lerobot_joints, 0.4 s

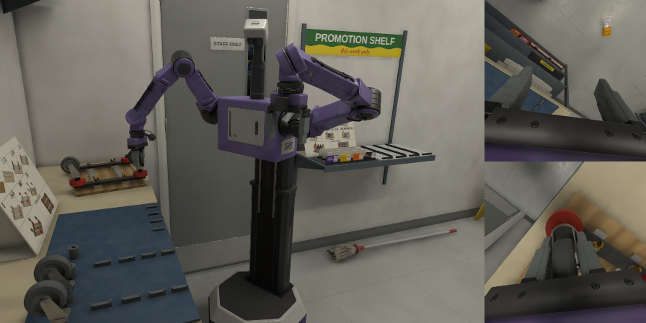R joints 143 -5 -41 122 56 -46 10, 364 -447 103, 1 -1 -100, 92 39 0, 35. L joints 151 68 55 98 58 142 151, 435 394 357, 0 0 -100, 0 100 0, 94. Torso joints 778. Base. Camera 1254 885 550, -75 -60 -27, -63 78 2
{"right_j1.pos": 143.2, "right_j2.pos": -5.2, "right_j3.pos": -40.7, "right_j4.pos": 121.8, "right_j5.pos": 56.1, "right_j6.pos": -45.9, "right_j7.pos": 9.6, "right_grip.pos": 37, "left_j1.pos": 151.4, "left_j2.pos": 68.3, "left_j3.pos": 54.7, "left_j4.pos": 97.5, "left_j5.pos": 57.7, "left_j6.pos": 142.3, "left_j7.pos": 151.0, "left_grip.pos": 100, "t1.pos": 778.4, "forward.pos": 0.0, "left.pos": 0.0, "turn_left.pos": 0.0}

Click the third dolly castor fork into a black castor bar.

{"right_j1.pos": 144.0, "right_j2.pos": -6.7, "right_j3.pos": -41.5, "right_j4.pos": 122.4, "right_j5.pos": 56.8, "right_j6.pos": -48.5, "right_j7.pos": 10.3, "right_grip.pos": 26, "left_j1.pos": 151.9, "left_j2.pos": 68.4, "left_j3.pos": 54.5, "left_j4.pos": 97.5, "left_j5.pos": 57.5, "left_j6.pos": 142.7, "left_j7.pos": 150.5, "left_grip.pos": 100, "t1.pos": 777.3, "forward.pos": 0.1, "left.pos": 0.0, "turn_left.pos": 0.0}
